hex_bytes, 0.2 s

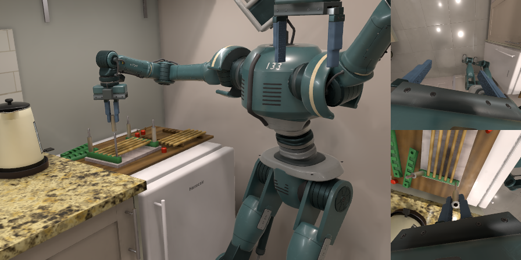R -305 343 1421, 0 100 0, 100 0 -7, 16. L 192 81 741, 0 100 0, -56 0 83, 110. Base. Camera 535, -1 27 96, 100 4 0

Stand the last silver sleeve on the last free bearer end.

80980385C800800800E7F800800800800800800000800800800
